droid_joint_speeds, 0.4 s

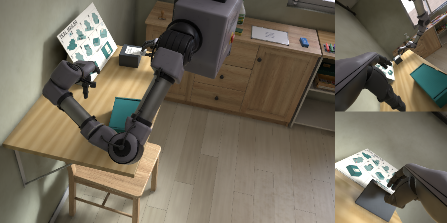R joints -15 30 61 -5 52 32, 418 -462 1060, 80 21 -56, 54 14 83, 21, tips 15 29 124, 22 65 125, 5 65 125, -11 40 66, -27 38 59. L joints 2 48 113 -80 77 120, 360 211 1303, 6 -33 -94, -17 93 -34, 96, tips 15 13 123, 26 -105 124, 5 -107 125, -11 -40 66, -27 -38 59. Torso joints 739. Base. Camera -234 1146 2133, 21 -72 -66, -93 -36 10

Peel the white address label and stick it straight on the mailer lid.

[0.00, 0.00, 0.00, 0.00, 0.00, 0.00, 0.90, 0.001, 0.015, 0.001, 0.000, -0.013, 0.000, 0.000, -0.016, 0.000, 0.000, 0.000, 0.000, 0.000, 0.000, 0.000, 0.00, 0.00, 0.00, 0.00, 0.00, 0.00, 0.00, 0.000, 0.000, 0.000, 0.000, 0.000, 0.000, 0.000, 0.000, 0.000, 0.000, 0.000, 0.000, 0.000, 0.000, 0.000, 0.000, 0.000, 0.000, 0.000]
